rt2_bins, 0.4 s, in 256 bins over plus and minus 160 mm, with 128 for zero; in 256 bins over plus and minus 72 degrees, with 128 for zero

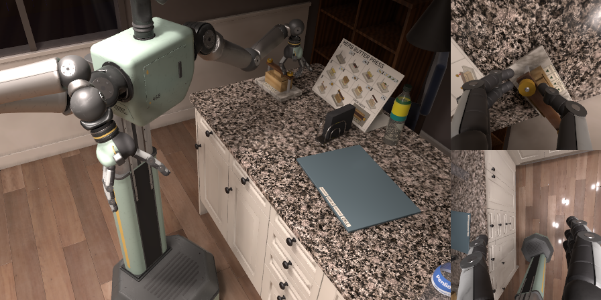R 380 -384 451, 43 8 -90, -38 -89 -26, 126, tips 0 -75 145, 23 74 147, 0 74 147, -23 74 147. L 156 856 143, 1 0 -100, -87 -49 -1, 41, tips 0 30 145, 23 -28 146, 0 -29 147, -23 -99 132. Base. Camera 989 -878 1187, -45 63 -63, 81 58 1

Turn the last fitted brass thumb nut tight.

0 128 128 128 128 128 128 0 128 128 128 128 128 128 128 128 128 128 128 128 127 129 128 127 128 219 171 128 128 128 128 128 128 128 128 128 128 128 128 128 128 128
